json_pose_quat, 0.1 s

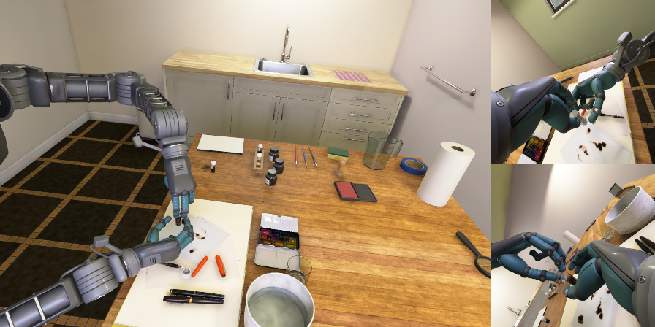R 542 25 1035, 17 98 0, 98 -17 0, 34, tips 16 22 124, 24 72 125, 7 72 125, -10 40 66. L 544 34 1072, 0 0 -100, -46 89 0, 12, tips 15 -33 124, 24 -59 125, 7 -61 125, -10 -43 55. Base. Camera 685 -546 1594, 3 85 -53, 100 2 8
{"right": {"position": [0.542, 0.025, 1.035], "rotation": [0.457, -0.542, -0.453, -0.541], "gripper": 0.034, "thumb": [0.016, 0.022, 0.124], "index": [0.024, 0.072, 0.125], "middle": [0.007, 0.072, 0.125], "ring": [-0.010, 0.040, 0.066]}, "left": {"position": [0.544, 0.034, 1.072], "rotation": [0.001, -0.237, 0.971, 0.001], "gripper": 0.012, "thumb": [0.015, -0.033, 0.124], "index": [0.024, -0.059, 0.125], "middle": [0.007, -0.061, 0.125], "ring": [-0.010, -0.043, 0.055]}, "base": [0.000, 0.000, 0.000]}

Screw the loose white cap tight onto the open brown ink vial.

{"right": {"middle": [0.006, 0.072, 0.125]}, "left": {"position": [0.543, 0.033, 1.071], "rotation": [-0.002, -0.416, 0.909, 0.001], "gripper": 0.000, "thumb": [0.017, -0.047, 0.119], "index": [0.021, -0.050, 0.123], "middle": [0.006, -0.055, 0.123], "ring": [-0.010, -0.043, 0.056]}}
